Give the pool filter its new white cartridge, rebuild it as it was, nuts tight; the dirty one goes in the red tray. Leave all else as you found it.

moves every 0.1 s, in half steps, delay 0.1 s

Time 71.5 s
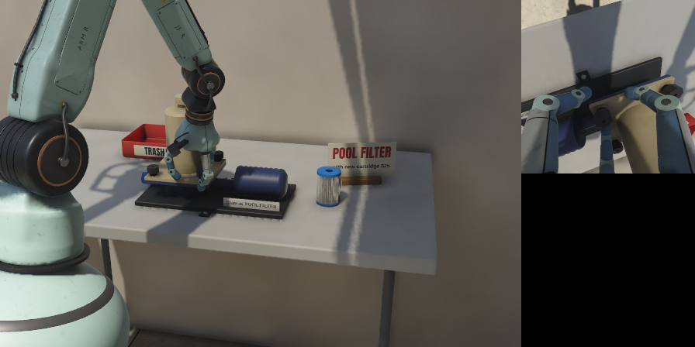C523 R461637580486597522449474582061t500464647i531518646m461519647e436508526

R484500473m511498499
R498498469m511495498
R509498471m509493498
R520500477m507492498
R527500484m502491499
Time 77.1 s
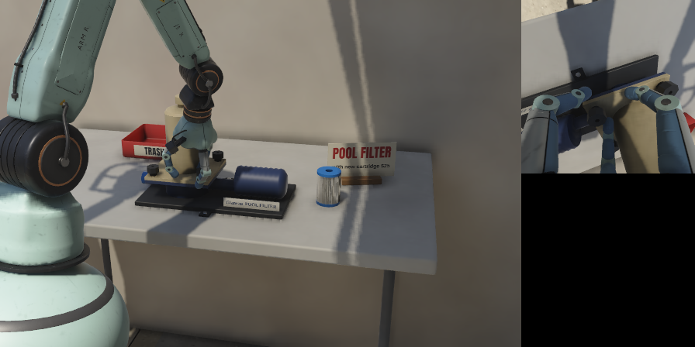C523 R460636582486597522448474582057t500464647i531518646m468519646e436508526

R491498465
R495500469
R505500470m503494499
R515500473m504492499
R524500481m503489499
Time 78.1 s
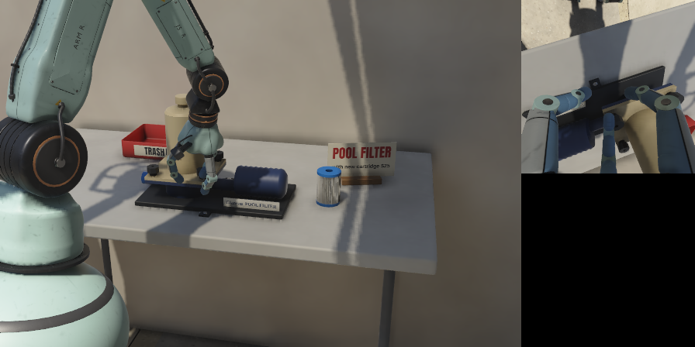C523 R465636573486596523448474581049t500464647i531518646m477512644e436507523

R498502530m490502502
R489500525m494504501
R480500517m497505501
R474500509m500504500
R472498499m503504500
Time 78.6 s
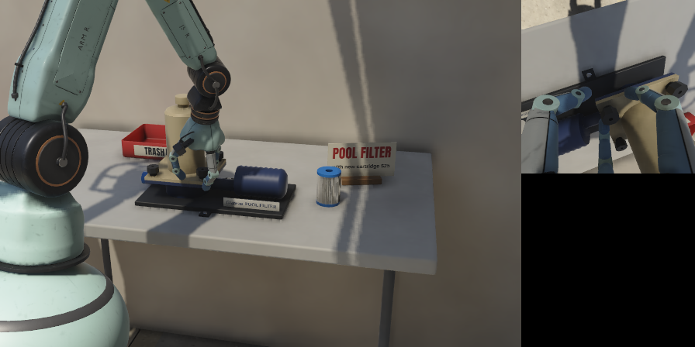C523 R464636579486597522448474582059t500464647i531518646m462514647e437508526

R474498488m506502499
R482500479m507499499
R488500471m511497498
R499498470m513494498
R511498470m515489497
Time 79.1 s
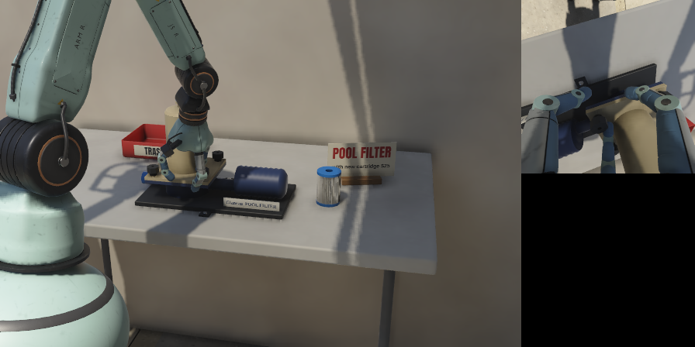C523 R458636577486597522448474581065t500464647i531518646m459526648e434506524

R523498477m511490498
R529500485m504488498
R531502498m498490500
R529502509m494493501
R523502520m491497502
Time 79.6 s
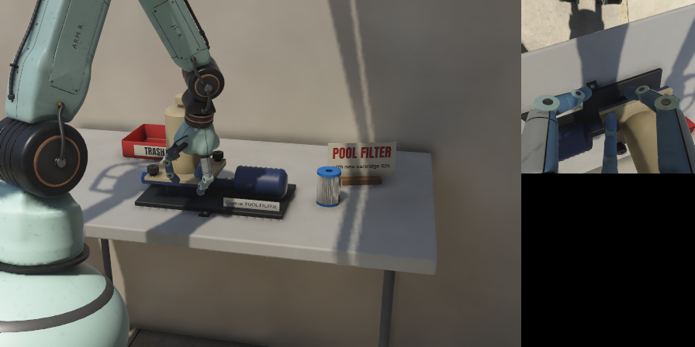C523 R463636572486596522448474581049t500464647i531518646m480516643e435506522

R516504527m490501503
R503502530m491504503
R492500527m492504502
R482500521m494508502
R476500516m497510502
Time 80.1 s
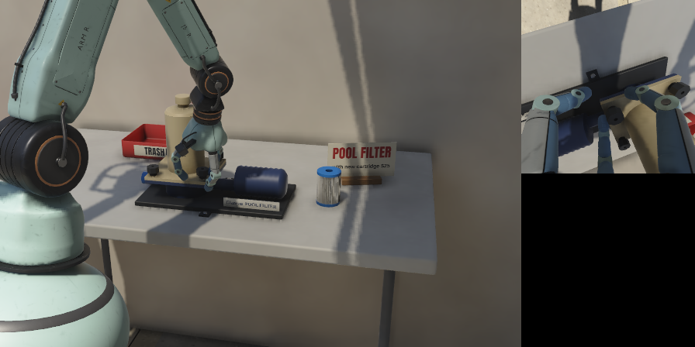C523 R466636577486597522448474582053t500464647i531518646m469509646e437508525

R477500514m501508501
R483498517
R500496516496502499500m504501499
R515496510491506495500m504499499
R520496507490506494500
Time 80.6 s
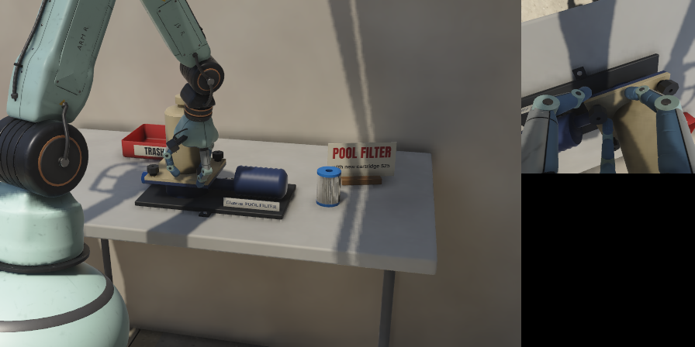C523 R461636583487597521449476582059t500464647i531518646m465520647e436508527

R520494507490506494500t500505500i496498500m505497500
R516494506491506495500
R512496505494504495500t500505500i496498500m505497500
R506498502t500505500i496498500m505497500
R502500501498502499500t500505500i496498500m505497500
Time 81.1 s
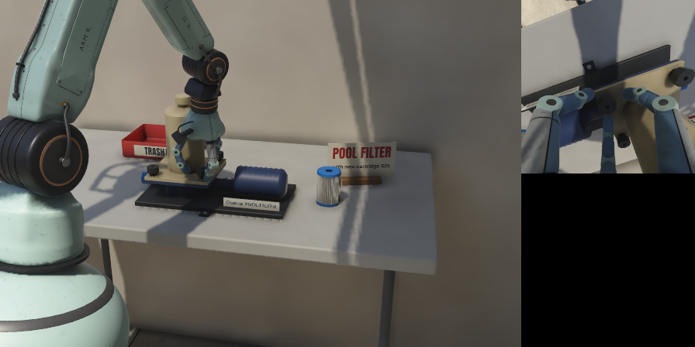C523 R466634584493599513452485587048t500469647i528516646m472517647e436509529

R500500500t500505500i496498500m505497500
Rt500505500i496498500m505497500
Rt500505500i496498500m505497500
Rt500505500i496498500m505497500
Rt500505500i496498500m505497500
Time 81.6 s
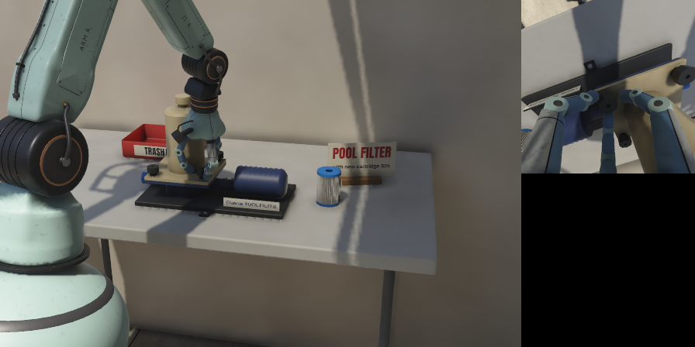C523 R466634584494599512453486587033t500477647i522513646m479512647e436509529

Rt500505500i496498500m505497500
Rt500500499i496498501m505497500
R500500500500496500500t500502499i500499500m502499499
R500500500500486500500t500508497i493495496m509495495
R500500500500474500500t500515494i485491491m516490490
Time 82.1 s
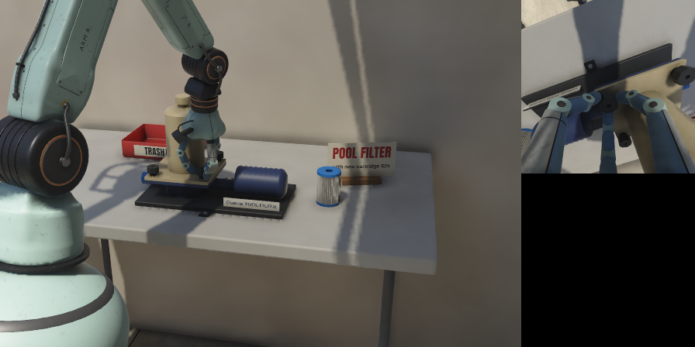C523 R466634584493599512452486587026t500479647i519511647m483510648e436509529

R502496501500468500500t500518492i480489488m521487487
R502492501500470500500
R499494502500482500500i481490490
R499498502
hold
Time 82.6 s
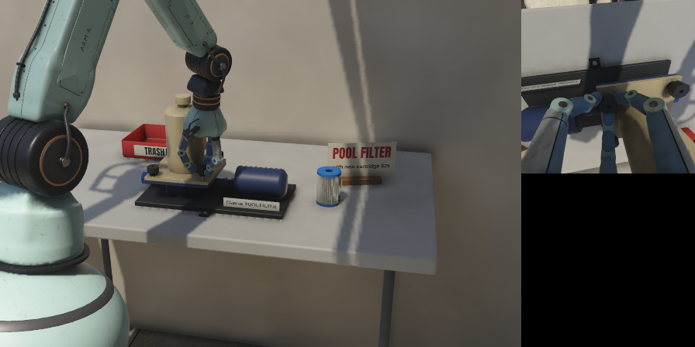C523 R467633584491599510433486573022t500481647i517509645m484510646e436510529

hold
R500498500
R500494500
R499486502
R500478500
R505474494500510500500
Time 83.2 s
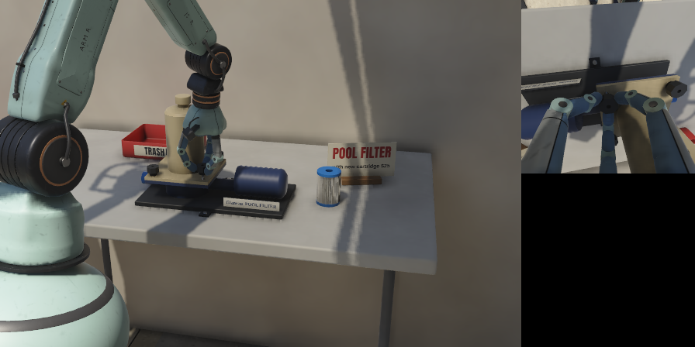C523 R467632584491599510433486573022t500481647i517509645m484509646e436509528

R510478485500520500500i481491490m520487488
R515492473497528500500
R522506466497532500500
R523518462498534499500
R523522464498534499500
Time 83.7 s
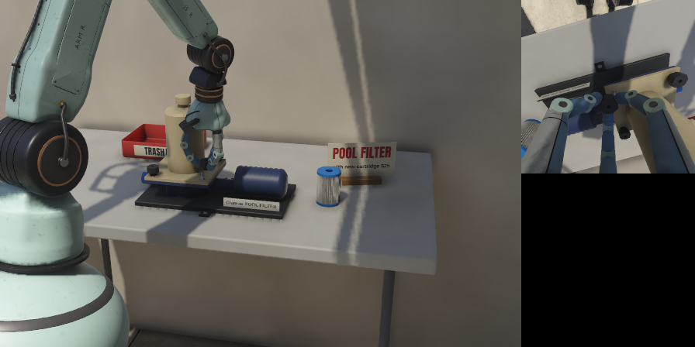C523 R470628579493599511449487585022t500482647i517510645m484509647e435507524

R522524463498534499500
R522526466500534500500
R521526467500534500500
R522528466498534499500
R521528467500534497500
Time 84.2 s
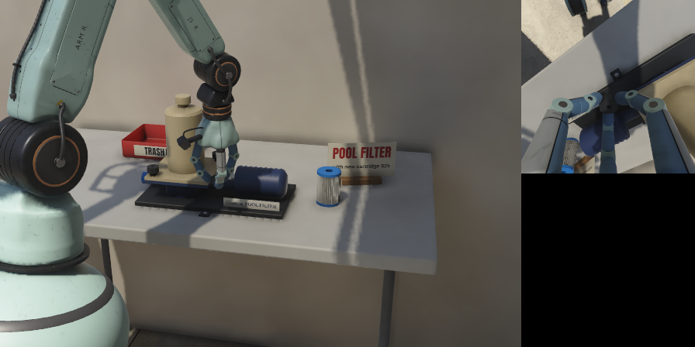C523 R476635569497599512478487597022t500482647i517510645m484509647e437507523

R519532469501534498500
R517534472500532500500
R515536473500534500500
R511534481501532498500
R508536485501526498500
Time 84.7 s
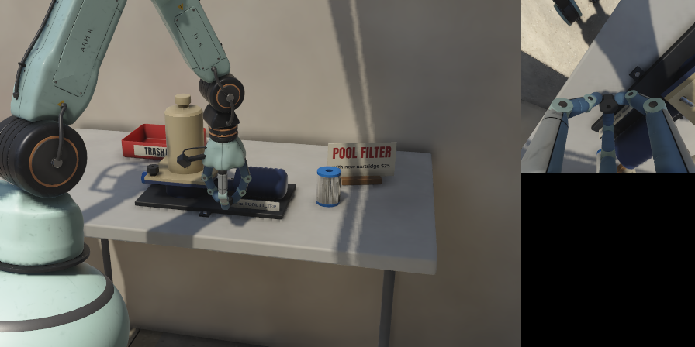C523 R481644562501599513509487599022t500482647i517510645m484509647e442510525

R502538494500514500500
R501538498
R500528500
R500514500t500513494i486494493m515489491
Rt500504498i495498498m505496497
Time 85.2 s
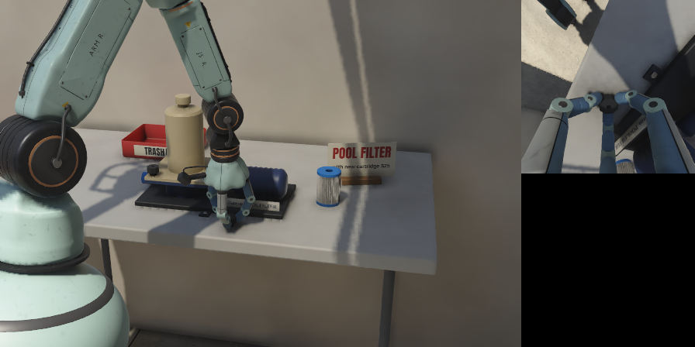C523 R482653560503599513522487597022t500482647i517510645m484509647e448514529

R499504502502500501500t500498500i501500500m499500500
Rt500496500i503501500m498501500
R500502500500500500500t500495500i504502500m496502500
Rt500491500i508504500m493504499
Rt500493501i506503501m494503500
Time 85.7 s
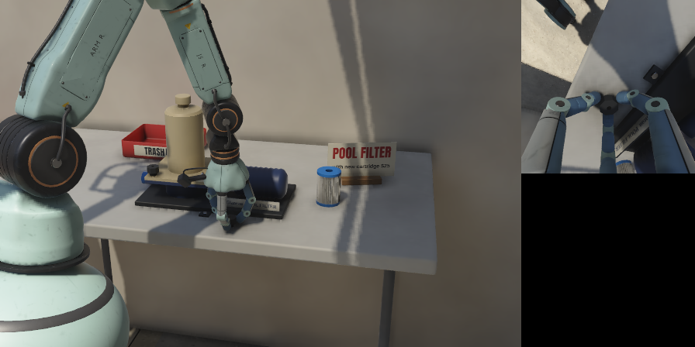C523 R482654560503599514522486597029t500478646i520512646m481511647e448515529

Ri503501501
R500498500t500489500i507504500m492505500
R500492500t500487500i506503500m493504500
R500480500t500488500i505503500
R500464500t500498500
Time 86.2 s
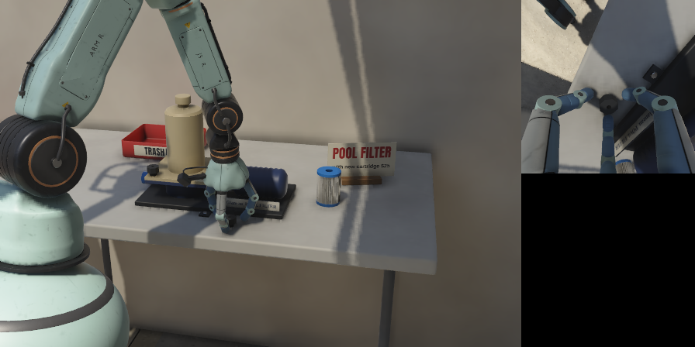C523 R482653560503599514522486597048t500467647i527516646m473516647e448514529

R493448502500506500500t500503500
R477432501501518498500
R458424503503526497500
R436428503503530497500
R420440510501532498500
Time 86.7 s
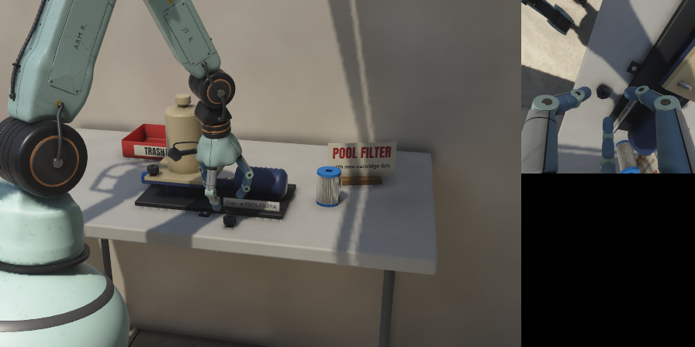C523 R478638560506599514532485593056t500464647i531518646m469518647e436505520

R412456521501534498500
R409472534503534497500
R406484543504534498500
R410496548506532500500
R413504557506532500500
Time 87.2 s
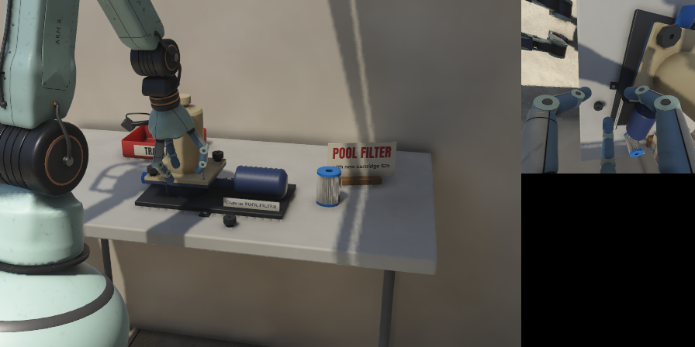C523 R454627567514598514559481579056t500464647i531518646m469518647e421499509

R416510565507534498500
R421514572507534498500
R435516568506530500500
R454514553504522498500
R474510533503514500500
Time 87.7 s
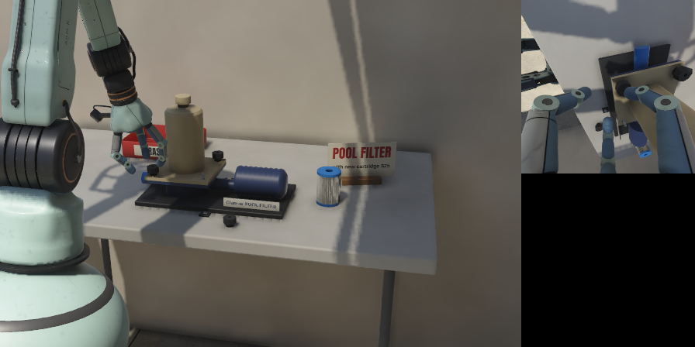C523 R435628582520597514577475559056t500464647i531518646m469518647e419502520

R490504515
hold
hold
hold
hold
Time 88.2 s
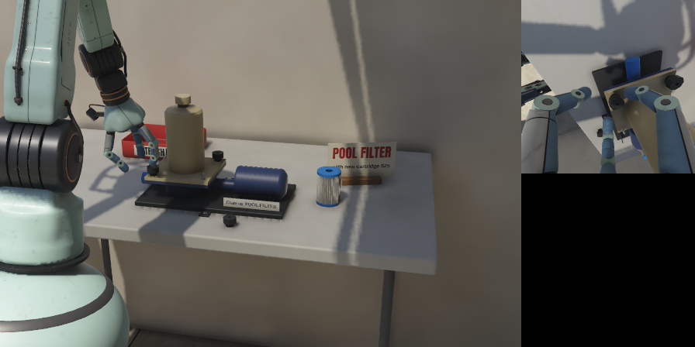C523 R430630588522597513581474552056t500464647i531518646m469518647e419504524

R499516502
R497530500
R496532502
R498526506
R508514515
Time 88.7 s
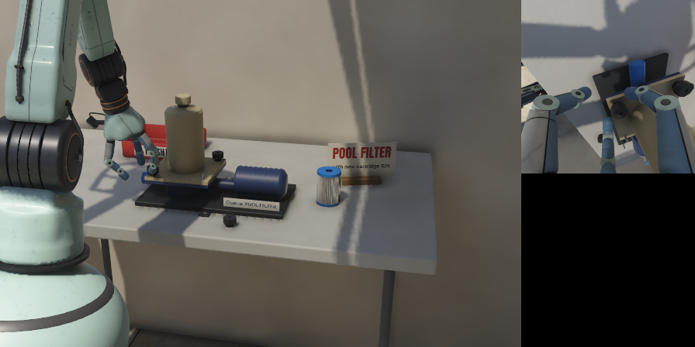C523 R430636589522597513581474552056t500464647i531518646m469518647e419505528

R519504524
R517500529
R512500529
R502500531
R491500532m507502500
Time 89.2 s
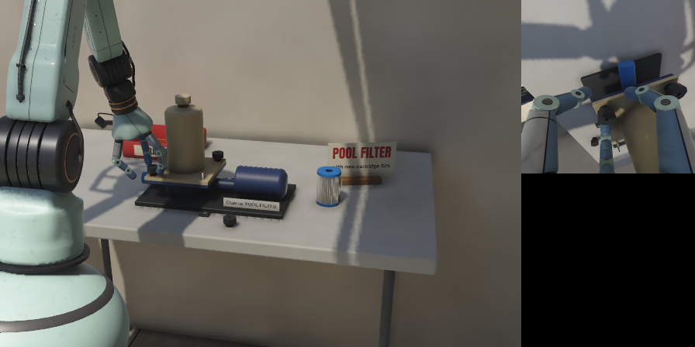C523 R433637595522597513582475552059t500464647i531518646m463517647e420508533

R479500524503500500500m510501499
R473500513m511498498
R470498501500500500500m510495498
R471498491m508494498
R477500480m505491499
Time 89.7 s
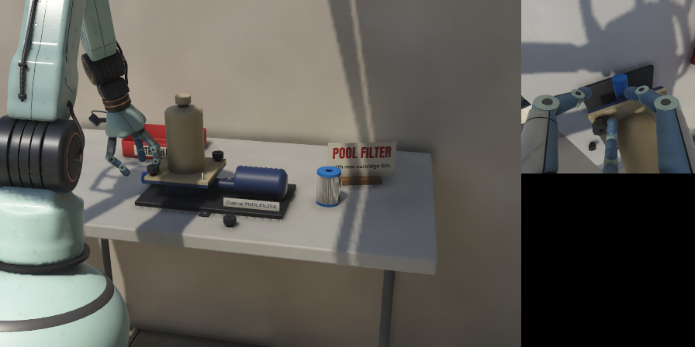C523 R428637599522597514581474552057t500464647i531518646m473525646e418509536

R485500471m500491500
R496502468m496492501
R508502470m491494502
R520504475m488497502
R529504483m486501503
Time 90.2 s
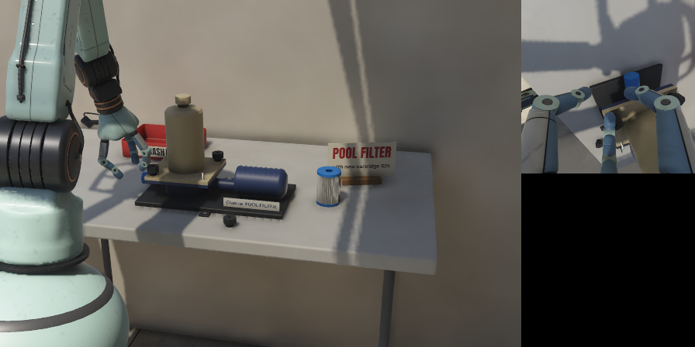C523 R426636593522596514581474552048t500464647i531518646m480512644e417507532

R531502498m486505503
R529500509m489506502
R521500518m491507502
R514500526m495507501
R503500530m499506501
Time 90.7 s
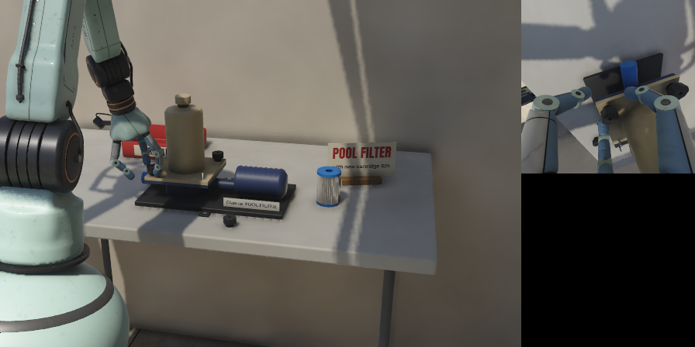C523 R433636594522597514582474551060t500464647i531518646m461513647e419508532

R491500529m504504500
R480500520m506502500
R474500512m510501499
R470498503m513498499
R470498492m514493498
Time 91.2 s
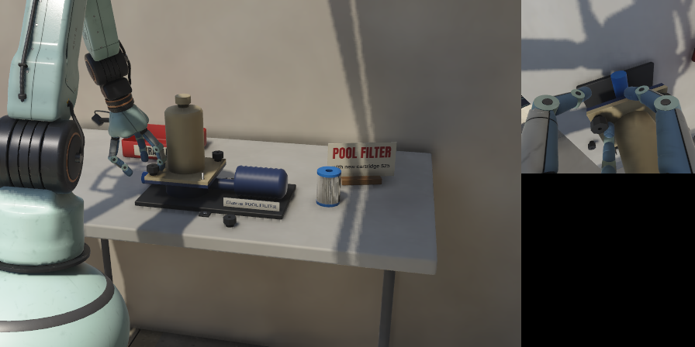C523 R430637599522597514582474552065t500464647i531518646m458526648e419509536

R476498479m514491498
R484500470m510487498
R495502466m503488499
R506502468m496490501
R520504475m491493502
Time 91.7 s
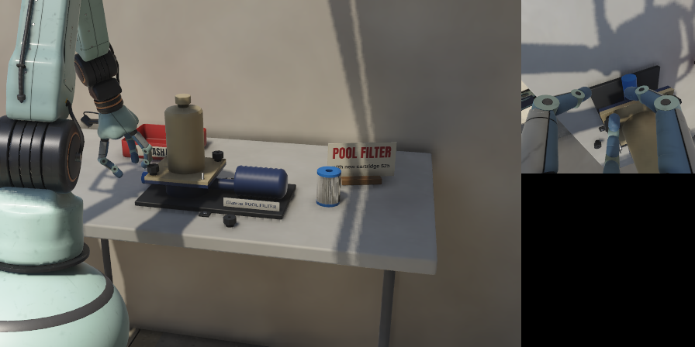C523 R425636595522596514581474552051t500464647i531518646m482522644e417508533

R529504483m487497503
R532504494m483500505
R530504508m482506505
R524504518m484507504
R516502527m489512503
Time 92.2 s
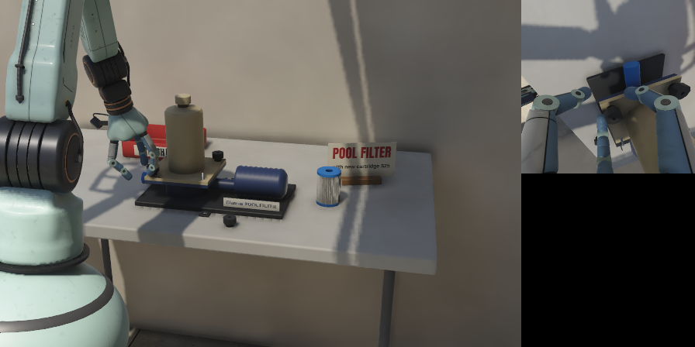C523 R431636592522597514582474552052t500464647i531518646m471506645e419507531

R503500530m496512502
R492500530m502510501
R482500521m506506500
R474500512m508501500
R470500501m511498499
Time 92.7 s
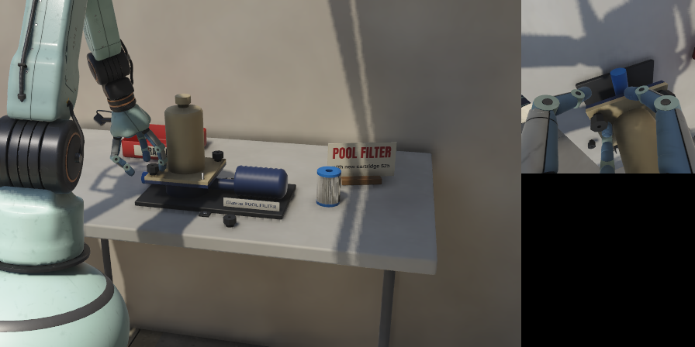C523 R431636599522597513582474552065t500464647i531518646m457525648e419509535

R471498491m513493498
R476498479m513490498
R483500471m510484498
R495500466m503483499
R508502467m496486500
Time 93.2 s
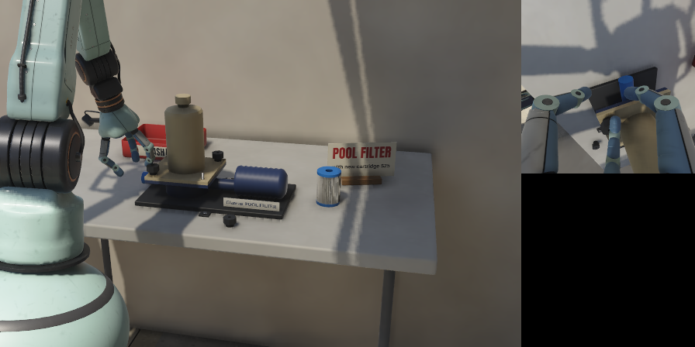C523 R425636596522596514581474552053t500464647i531518646m480524644e417508534

R521504473m492491501
R529504483m489497503
R531504495m487502503
R527502508m488505503
R523502520m490509503
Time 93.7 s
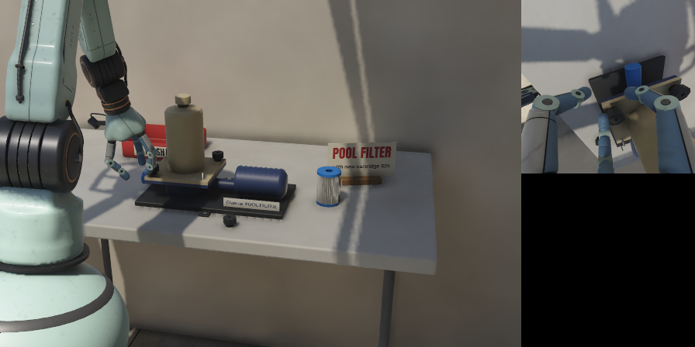C523 R431636591522597514582474552051t500464647i531518646m472507644e419507531

R517500526m493512503
R519500524m499512502
R518500519m504509501
R513500509m505504500
Rm506500499
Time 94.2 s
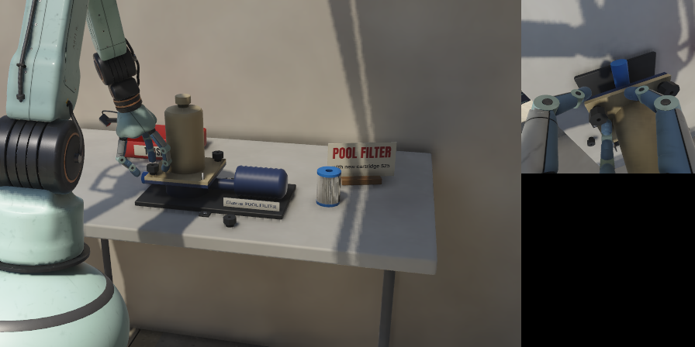C523 R435636597522597513582474552060t500464647i531518646m463520648e420509534

R500500500m505498499
hold
hold
hold
R483500507
R467500514
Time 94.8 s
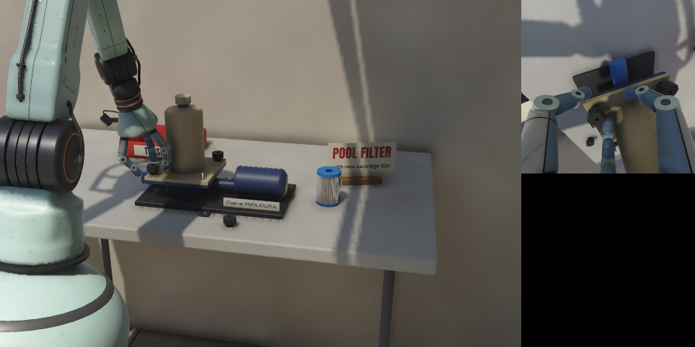C523 R436636597522597514582474552056t500464647i531518646m468518647e420509534

R463500512
R468500504
R471500493m503494499
R475500483m504493499
R480500474m503490499
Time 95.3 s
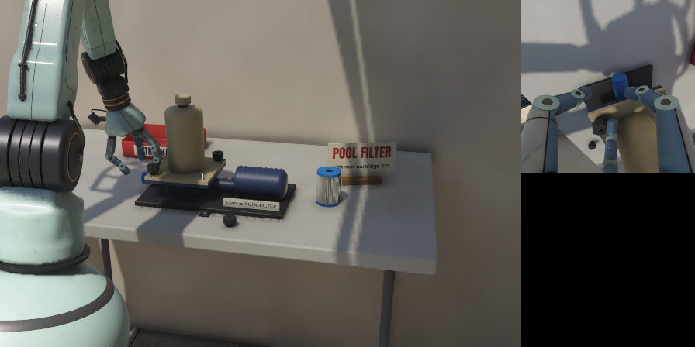C523 R428636599522597514581474552059t500464647i531518646m469527647e418509535

R491502468m498490500
R504504469m493492501
R515504471m490495502
R526504480m486497503
R530502489m487501503
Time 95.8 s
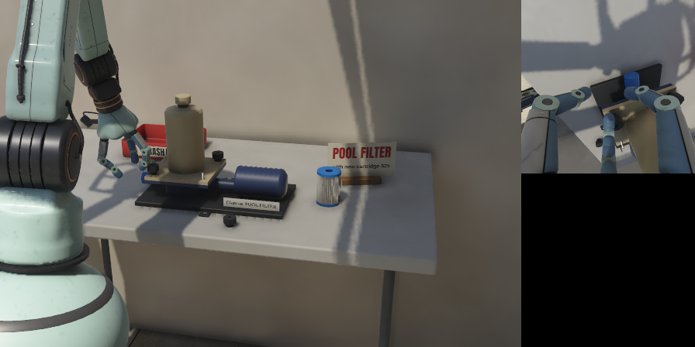C523 R426636592522596514581474552050t500464647i531518646m477513644e417507531

R530502502m490502502
R525502514m493501500
R516500522m497504500
R510500525m501501500
R499500526m504501500
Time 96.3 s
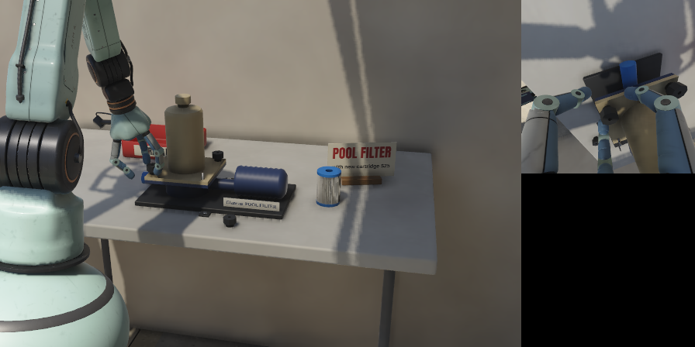C523 R433636594522597514582474552059t500464647i531518646m461513647e419507532

R489500528m507501500
R479500521m511501499
R473500513m515498498
R467498501m519497497
R468498491m518492496
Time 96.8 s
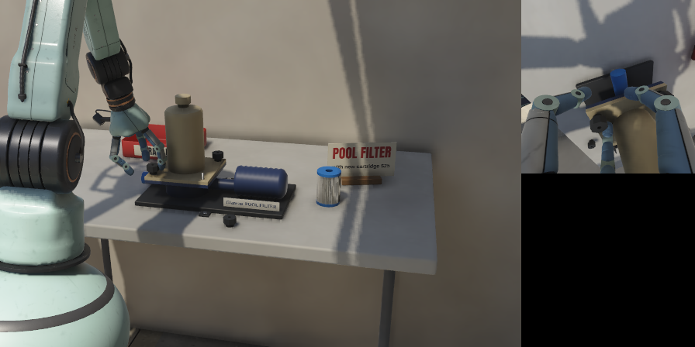C523 R430636599522597514582474552064t500464647i531518646m459525648e419509535

R476500479m512492497
R485500471m506494499
R499500470m500497501
R508502473m495498502
R520502477m490499503
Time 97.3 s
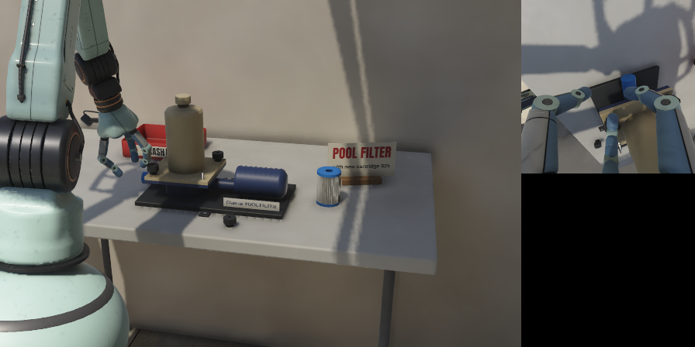C523 R425635594522597514581474552048t500464647i531518646m483518643e417507532

R527504484m486501504
R531504498m482503505
R532504509m481508505
R525502520m485509503
R516502527m493509501
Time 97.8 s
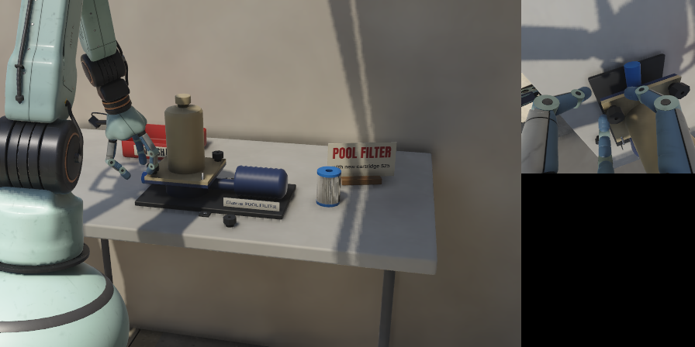C523 R431635591522597513582474551055t500464647i531518646m467511646e419507530

R516502522
R519498514m505502500
R516496500499504504500m508499499
R511494488495506509500
R509494481494506510500
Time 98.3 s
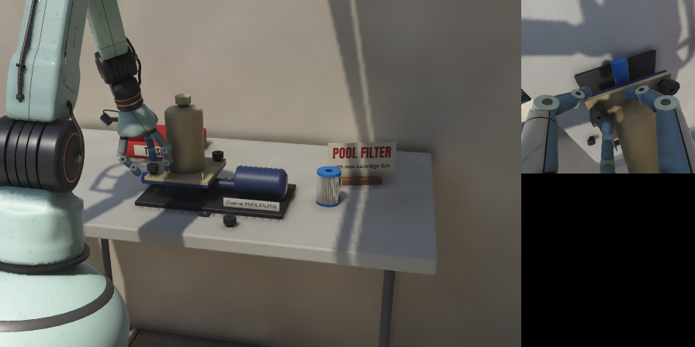C523 R436635596521597513582475551060t500464647i531518646m463520647e421508533

R507496480494508510500t500505500i496498500m505498500
R505496483495506509500
R504496490496504507500t500505500i496498500m504498500
R502496494t500505500i496498500m504497500
Rt500505500i496498500m504497500
